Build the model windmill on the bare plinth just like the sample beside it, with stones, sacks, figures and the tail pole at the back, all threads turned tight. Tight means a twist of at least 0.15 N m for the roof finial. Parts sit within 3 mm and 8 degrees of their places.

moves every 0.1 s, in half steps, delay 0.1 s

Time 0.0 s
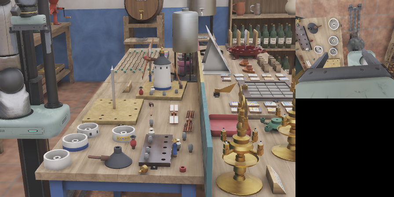C517 R393560602500600500400500507110e344510677

hold
B500500502
B502500507
B503500514
B505500520
B507500527
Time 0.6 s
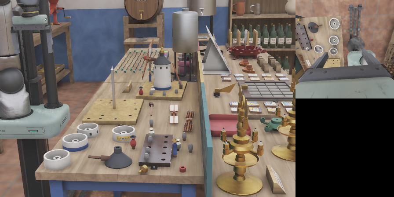C517 R395560602500600500400500505110e344510677

B509499534
B510499541
B512499546
B514498551
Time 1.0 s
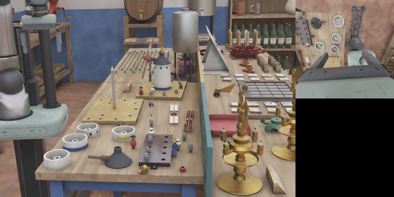C517 R403560605500600500400500495110e345510673

B516497557
B517496562
B518494566
B520493570
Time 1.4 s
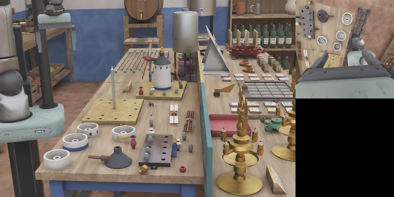C517 R416560610500600500402500478110e347510667

B522492574
B522490577
B522488579
B522486581
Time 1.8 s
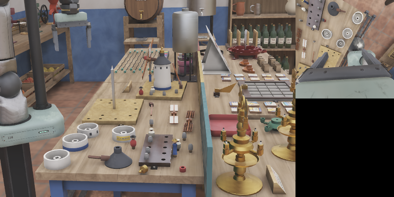C517 R428560618500600500410500457110e348510659

B522485582
B522483583
B520481583
B519480583
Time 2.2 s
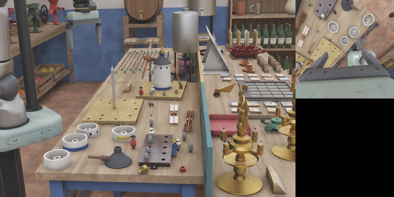C517 R438561630500600500423500436110e350510650

B518480582
B516479580
B513479578
B511480575
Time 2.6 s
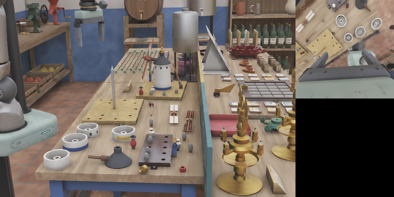C517 R440561644500600500442500419110e350510641

B510481572
B508481569
B506482565
B505483560
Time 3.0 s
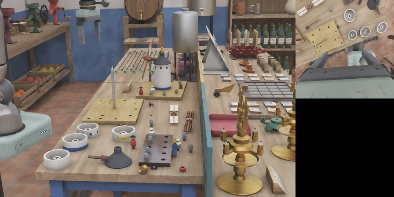C517 R437561657500600500462500408110e350510634

B504485555
B503487550
B502489544
B501490537
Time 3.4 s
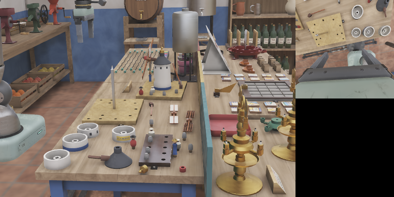C517 R431560667500600500478500402110e349510630

B500492531
B500494525
B501496519
B501497512
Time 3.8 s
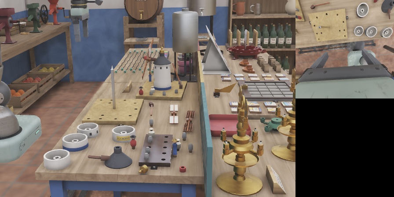C517 R426560673500600500488500401110e349510627

hold
hold
hold
hold
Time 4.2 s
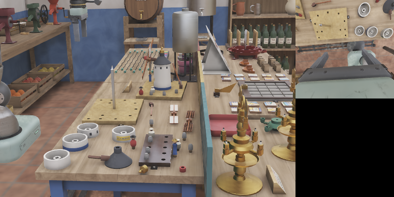C517 R425560674500600500490500400110e349510627

hold
E493498
E472492
E440483
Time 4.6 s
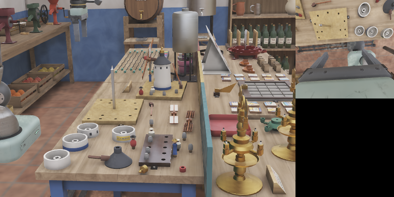C517 R425560674500600500490500400110e349510627

E408475
E387469
E383468
E397472
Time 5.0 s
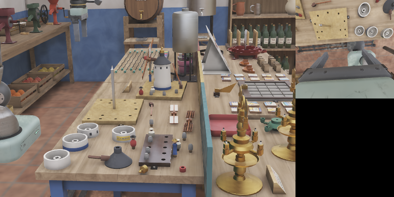C517 R425560674500600500490500400110e349510627

E427480
hold
hold
hold
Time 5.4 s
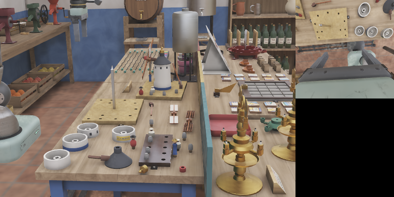C517 R425560674500600500490500400110e349510627

hold
hold
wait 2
R523506495500504500460
R546516487500508500460
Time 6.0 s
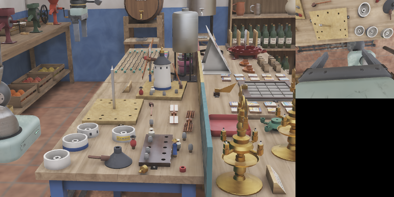C517 R426561674500600500490500401109e349510627

R562538483500508500460
R567558482500506500467
R571572482500506500500
R571574482500506500500
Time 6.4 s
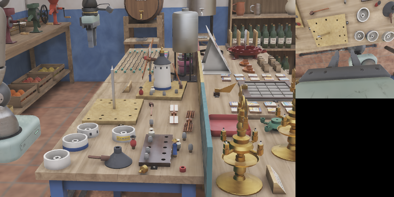C517 R440570671500600500484500401036e357511630

R566574484500504498500
R566574484500504498500
R567574482500506500500
R566576484500506500500
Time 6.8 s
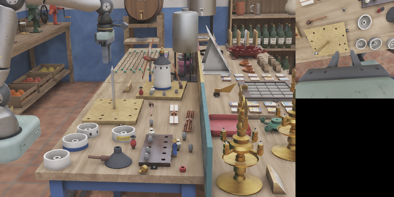C517 R455587667500600500480500402036e370514634

R566576484500504498500
R564576484500504498500
R565576482500504498500
R564576484500506498500
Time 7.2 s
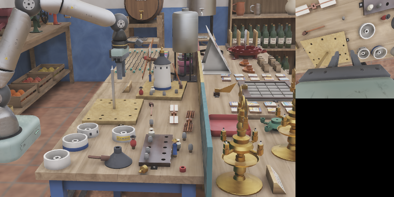C517 R469604663500600500477500403036e384519638

R564576484500506500500
R564578484500504500500
R564578484500504498500
R562578485500506498500
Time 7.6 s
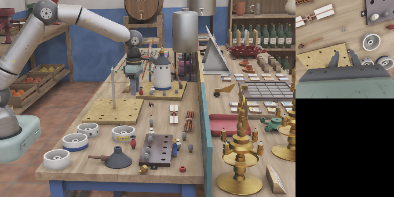C517 R483621660500600500473500404036e400529640

R560580485500506500500
R554580486500506500500
R544576489500506498500
R529564491500506498500
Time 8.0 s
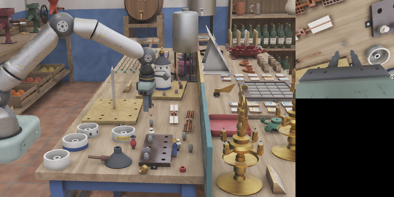C517 R496639656499600500469500405036e414541641

R515536496
R504512498
hold
hold
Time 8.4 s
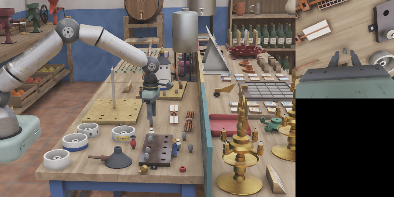C517 R499645655500600500467500406036e419547642

R498514502
R496528502
R498532502
R498526500
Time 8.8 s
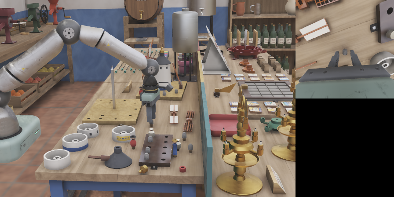C517 R498650656500600500467500406036e420549642

R500516500
hold
hold
R500498500500500500464
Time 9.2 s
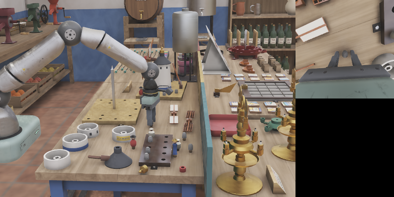C517 R498652656500600500467500406036e420550642

hold
R500500500
hold
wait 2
R498472500
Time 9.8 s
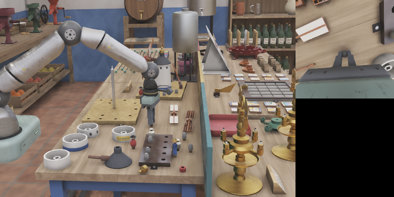C517 R498652656500600500467500406016e420550642

R493444505
R473440525
R452456547
R437472559500502500500
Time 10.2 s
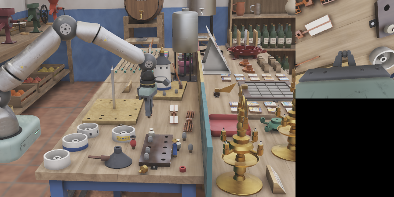C517 R493641661500600500467500406016e413542644

R432486564
R432500566500502502500
R434510563500502502500
R452526545500502500500
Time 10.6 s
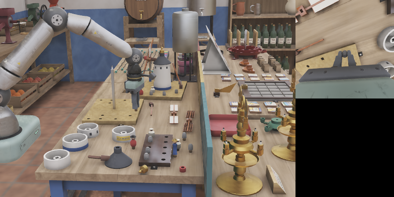C517 R480640674500600500465500406016e406536648

R471536527
R489528511
hold
hold
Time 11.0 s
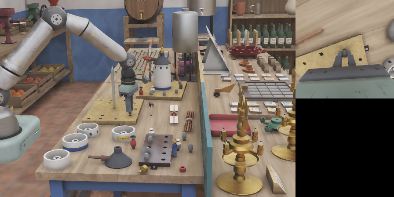C517 R474645679500600500465500406016e404536652

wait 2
R500502500
R500506502
R500508502
R500508500
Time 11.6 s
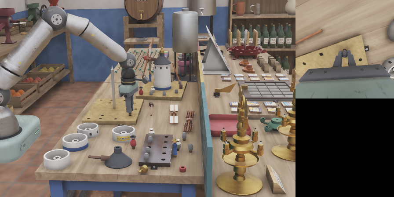C517 R474646679500600500465500406016e404536652

R500510498
R502510500
R500510500
R500510500
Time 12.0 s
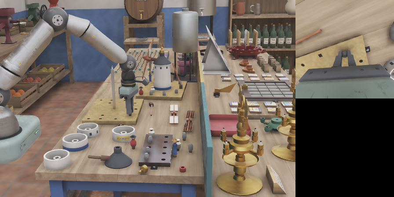C517 R474648679500600500465500406016e405537652

R500510500
R500508500
R500506500
hold
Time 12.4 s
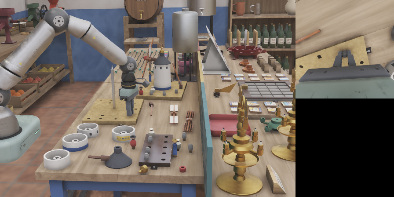C517 R474650679500600500465500406016e406538652

hold
R500502500500500500514
hold
hold
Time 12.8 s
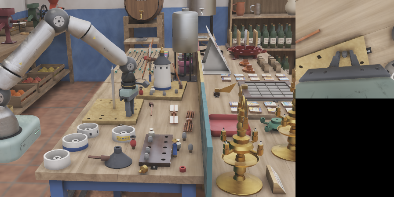C517 R474650679500600500465500406030e406538652

hold
R500482500500502500500
R500448496500504500500
R507436475500508500500
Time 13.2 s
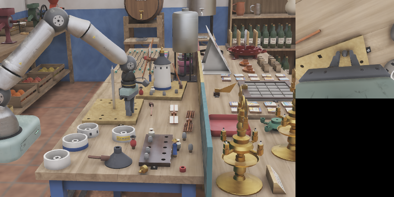C517 R474647679500600500464500407030e406537652

R519448438500516500500
R529468411500520500506
R530482401500520500500
R532492399500518500500
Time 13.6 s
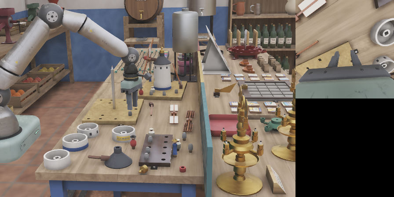C517 R479637661500600500451500413036e403532644

R533498395500516500500
R530500397500516500500
R532500399500516500500
R532502397500516500500
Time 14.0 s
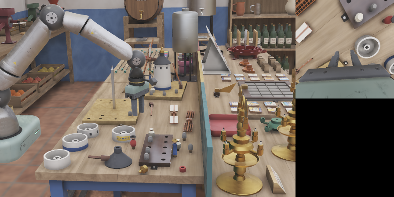C517 R486637641500600500442500418036e406533638

R532504397500516500500
R530508399500516500500
R530512399500518500500
R527522411498520500500
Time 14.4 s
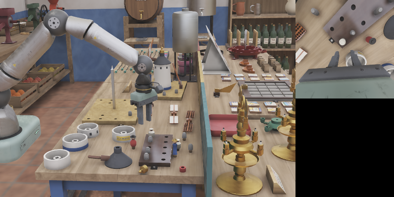C517 R493638616500600501431500428036e413539627

R522536430498518500500
R515536457500514500500
hold
R500502498
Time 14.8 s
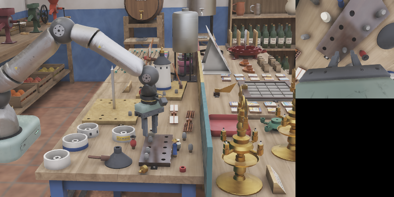C517 R497644606500600500424500435036e418544623

hold
hold
R500514500
R500530500
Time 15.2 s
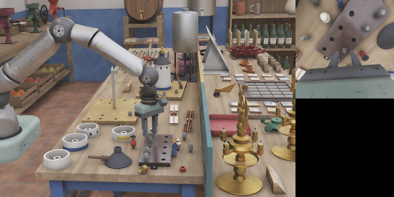C517 R497644606500600500424500435036e418544623

R500532500
R500524500
R500514500
hold
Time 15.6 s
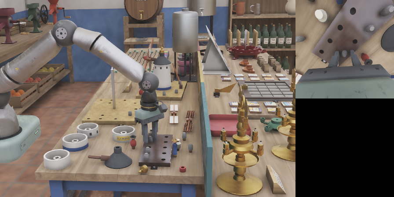C517 R497651606500600500424500435036e420546622

hold
R502500500500500498464
hold
hold
hold
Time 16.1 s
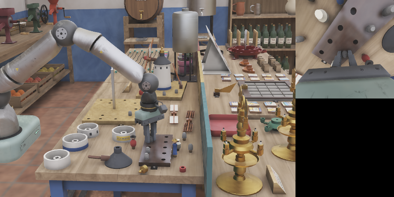C517 R497651606501600500424501435017e420547622

hold
hold
R498466504500496500500
R490434513500492500500
R475428539498488500500
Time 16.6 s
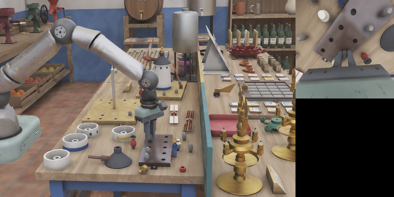C517 R496646606501600500425501433016e419545622

R460442566500482502500
R450456583500480502500
R445470588500482502500
R444482594500484500500
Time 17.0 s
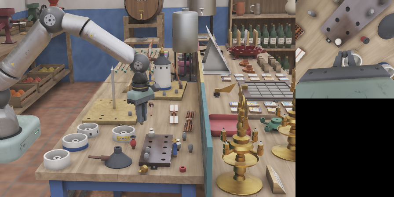C517 R487634621501600500435500424016e409534628

R443488592500484500500
R443496590500484502500
R443502592500484502500
R443510594500484500500
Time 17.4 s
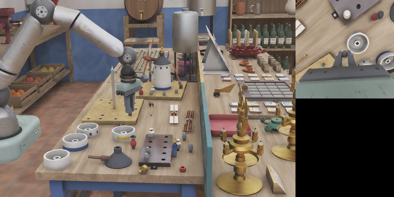C517 R475632642500600499445500417016e399527635

R445518592500482500500
R447530588502482500500
R450540583502482500500
R460548562500482500500
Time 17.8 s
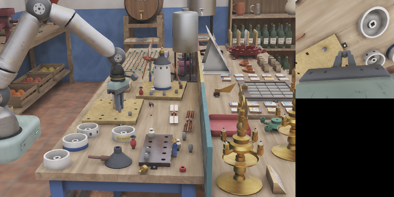C517 R461639664501600500458500409016e392525643

R475550539500486500500
R490532519500492500500
hold
R500500500
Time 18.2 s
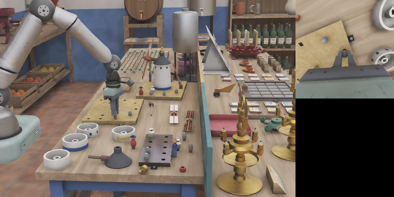C517 R458646669501600499464500407016e394526646

hold
hold
R502502500502500502500
R502504500
R502506498
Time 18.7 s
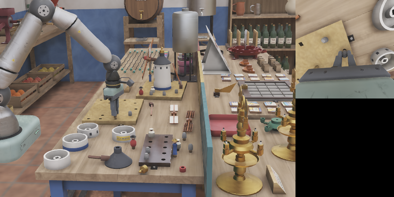C517 R458646669500600500464500407016e395527646

R500508500
R500510500
R500510500
R500510500
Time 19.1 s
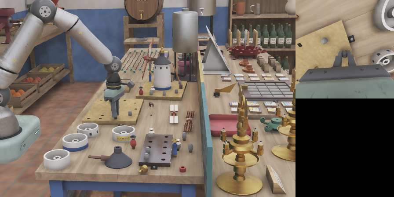C517 R458647669500600500464500407016e396527646

R500510500
R498510500
R500508500
R500506500
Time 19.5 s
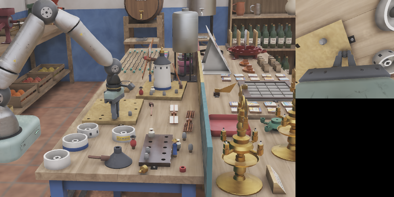C517 R458650669500600500464500407016e397528646

R500502500
hold
hold
R500502500500500500514
hold
